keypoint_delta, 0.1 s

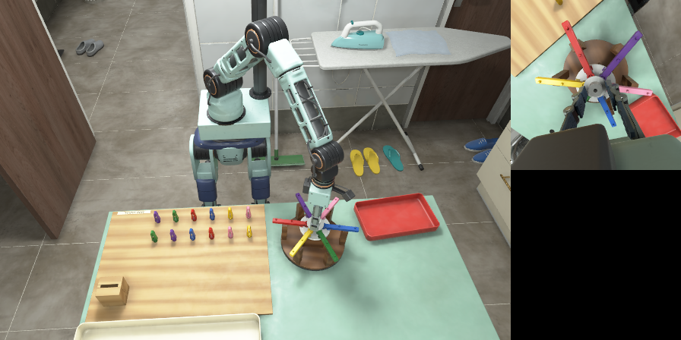R 172 989 689, 0 100 -1, 29 1 96, 44. Base. Camera 1131, -2 74 67, 100 2 0

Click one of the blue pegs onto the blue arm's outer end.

R500497499500500500500500500 B500500500
